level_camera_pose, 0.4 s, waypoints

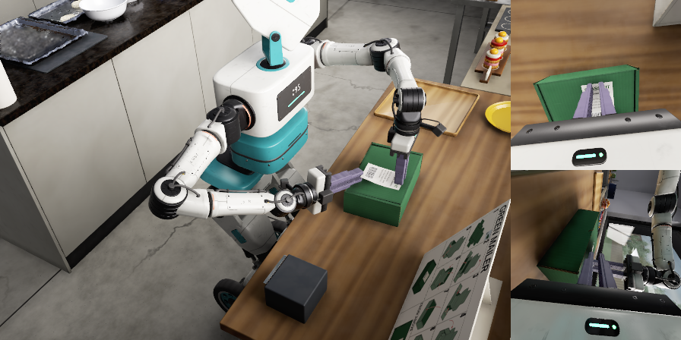R 219 945 1096, 85 13 52, 11 -99 7, 12. L 342 956 1090, 0 100 0, -46 0 -89, 16. Base. Camera 1869, -5 63 77, 100 8 0
R555736524585513552511401507012 L585739522500600500454500411016 B500500500

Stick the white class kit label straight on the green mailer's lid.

R554735513565527571518404521012 L585740522500600500454500411016
